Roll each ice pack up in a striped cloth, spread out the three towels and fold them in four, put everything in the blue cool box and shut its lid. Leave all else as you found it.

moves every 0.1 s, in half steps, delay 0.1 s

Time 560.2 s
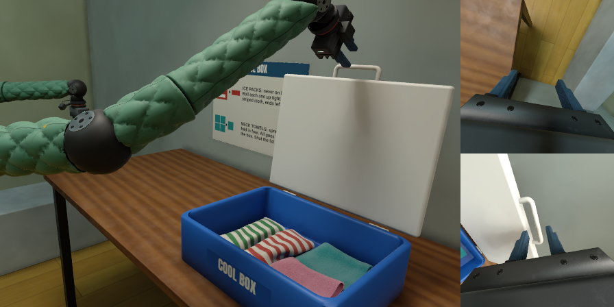C516 R577502472565550558537413534035e442541398 L321601662500600501428499570079e194556658

R510504515500500500491
R512506516e511486531
R512506514
R510504512
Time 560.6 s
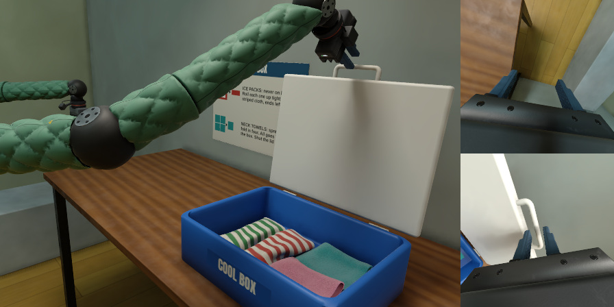C516 R580504475564550558537414534025e443540401 L321601662500600501428499570079e194556658

R509504513
R509504513
R510506512
R509506511
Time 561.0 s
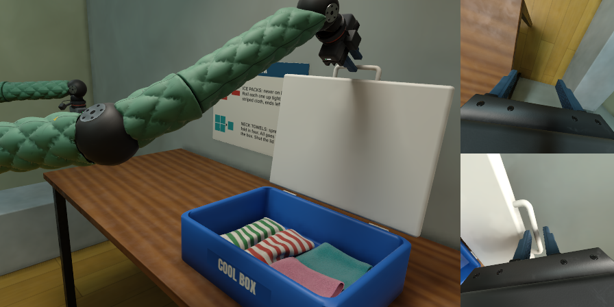C516 R583506478565550558537414534025e444539404 L321601662500600501428499570079e194556658

R508504512
R505502509
R502500506
R498500501
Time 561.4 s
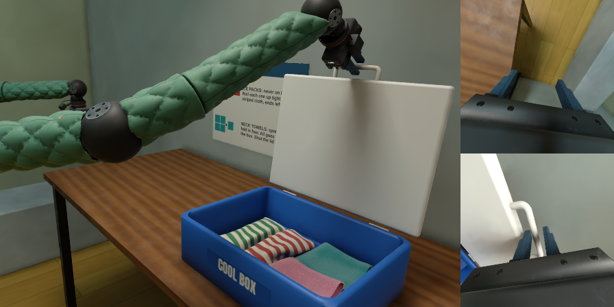C516 R585508480565550558537414534025e445539408 L321601662500600501428499570079e194556658

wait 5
R494494500
hold
hold
hold
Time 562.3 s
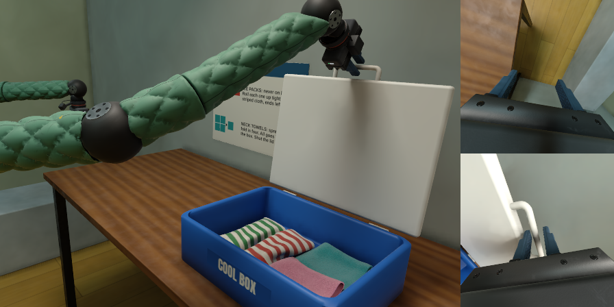C516 R585508480565550558537413534025e445539408 L321601662500600501428499570079e194556658

R496494498501498502496
hold
R494496500502500499496
hold
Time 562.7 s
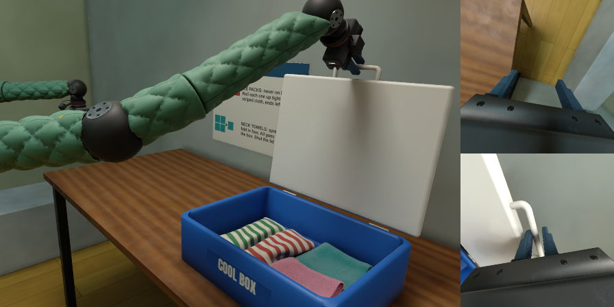C516 R585508480564550558538414534019e445539408 L321601662500600501428499570079e194556658

R496494501500500500496
R496494501
R497492503499500498497
hold
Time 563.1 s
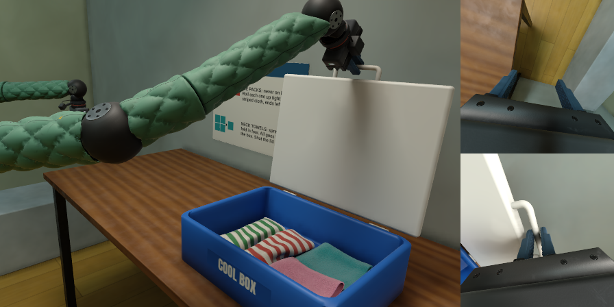C516 R585509480564551558538414534014e445539408 L321601662500600501428499570079e194556658

R496490501502500499496
hold
hold
hold
R496490501500500497497
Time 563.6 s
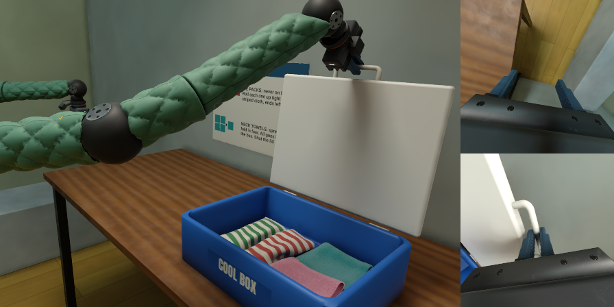C516 R585509480564551558538414533012e445539407 L321601662500600501428499570079e194556658

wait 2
R493488501
R489488496
R481486490500498497500
R474486483
R472486480
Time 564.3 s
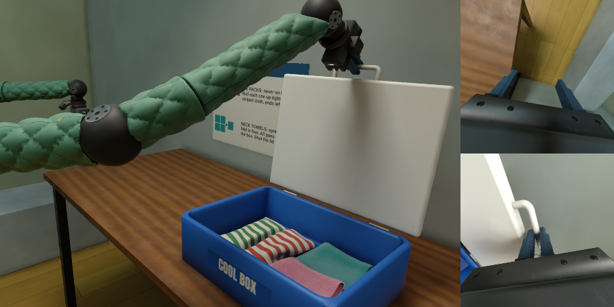C516 R584509479564550558538414533012e444540405 L321601662500600501428499570079e194556658

R469488477499500496500
R465488475
R461490470
R458492467
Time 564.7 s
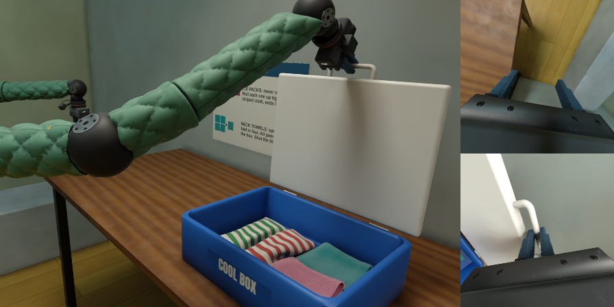C516 R579508474565549558536413533012e442543398 L321601662500600501428499570079e194556658

R456492464
R456496464
R454496463
R452498460
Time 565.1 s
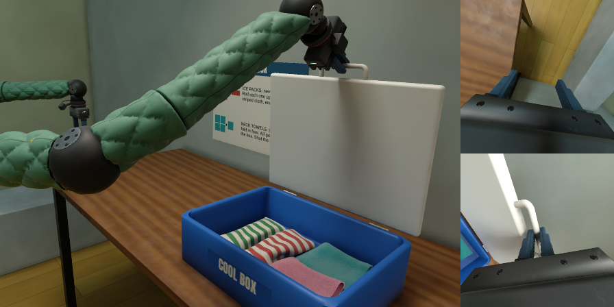C516 R571508467565549558536413533012e438548388 L321601662500600501428499570079e194556658

R453500461
R456502461
R457504463
R457506463
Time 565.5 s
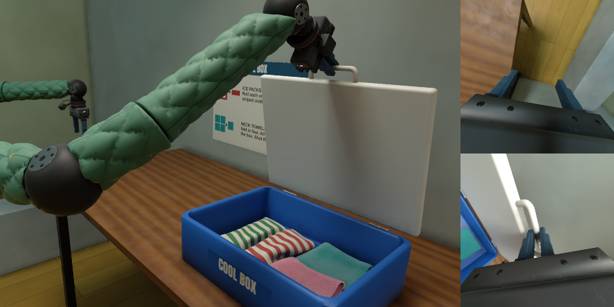C516 R562509459565549558536413533012e434553378 L321601662500600501428499570079e194556658

R460506466
R469506474
R479502481
R489498491
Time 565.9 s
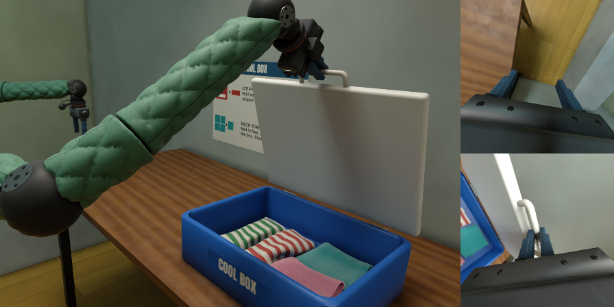C516 R555512452564549559536413533012e429558371 L321601662500600501428499570079e194556658

R493496495
hold
R496496498
R496496498
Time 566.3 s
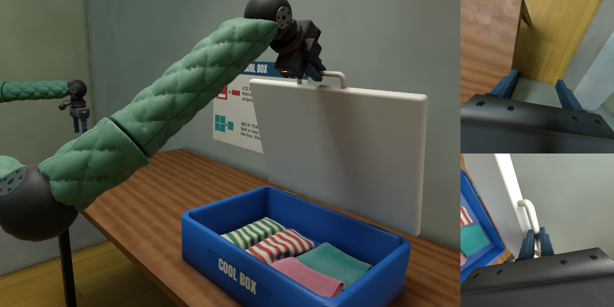C516 R553512451564549559536413533012e428559369 L321601662500600501428499570079e194556658

R491500492
R484504485497500500500
R475510474
R470516468
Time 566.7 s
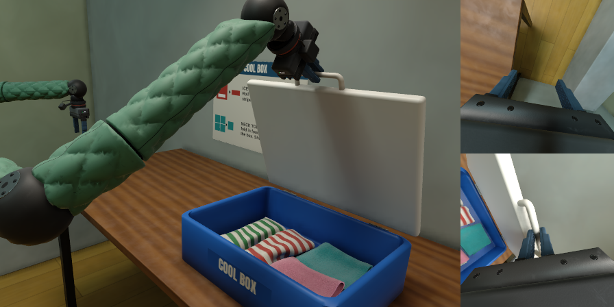C516 R551513449564549559536413533012e427560368 L321601662500600501428499570079e195556658

R462520462
R459524459
R459528459e473532468 Le511502504
R459530459
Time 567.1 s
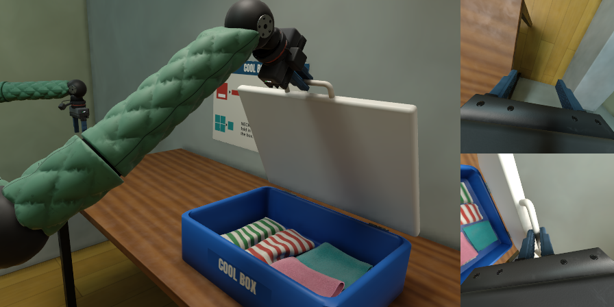C516 R543518442564549559536413533012e421564360 L321601662500600501428499570079e195556658

R457532460
R457534460
R460534460
R462536462
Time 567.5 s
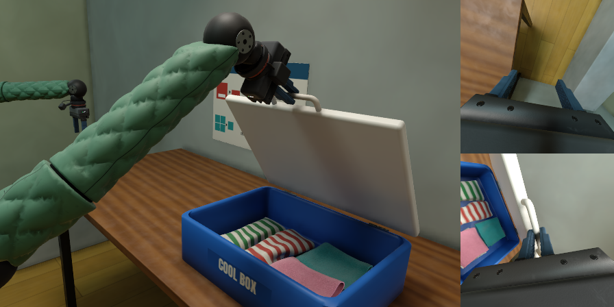C516 R535525434564549559536413533012e413572352 L321601662500600501428499570079e195556658

R463538463
R464538465e468528475
R464542465e465532475
R466542466e462532475
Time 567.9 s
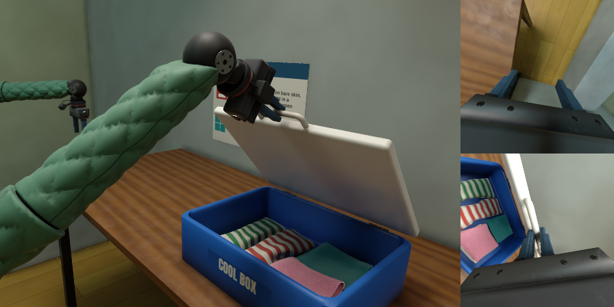C516 R527533427564550559536413534012e404579345 L321601662500600501428499570079e195556658

R467544468
R468544469
R468546469
R469548471e462528480
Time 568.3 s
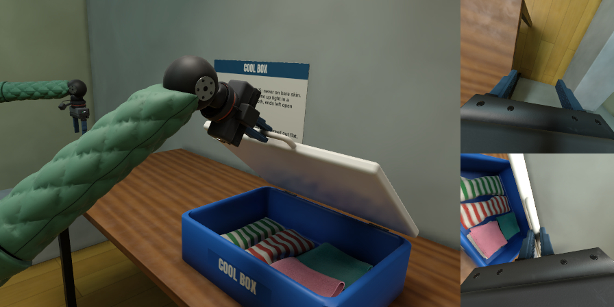C516 R520543421564550559536413534012e395586339 L321601662500600501428499570079e195556658

R469550471e459530480
R471550472e460526482
R475550474e462524483
R475552474e463524485
